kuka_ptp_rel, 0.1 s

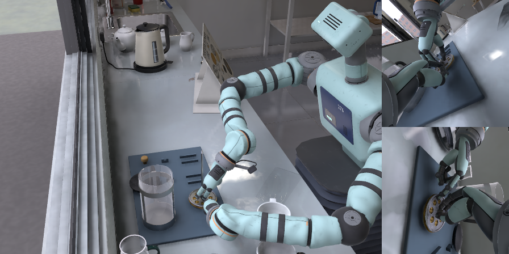R joints 97 21 -77 83 65 -87 65, 601 75 37, 30 -34 -89, 75 66 0, 9, tips 15 27 104, 20 47 104, 5 52 106. L joints 66 52 -45 70 142 -75 -46, 602 157 9, -2 -33 -94, -14 93 -33, 0, tips 28 -66 79, 24 -93 102, 5 -34 54. Torso joints 150. Base. Camera 866 1032 889, -20 -83 -52, -97 25 -2

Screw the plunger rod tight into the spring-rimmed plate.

R: PTP_REL {A1 -0.93, A2 3.01, A3 0.31, A4 0.57, A5 2.81, A6 10.38, A7 -16.78}
R: GRIP(20.6)
R: SET_thumb({thumb_x -0.6, thumb_y 0.9, thumb_z 0.0})
L: PTP_REL {A1 -0.07, A2 -0.08, A3 0.01, A4 -0.19, A5 0.06, A6 -0.07, A7 -0.15}
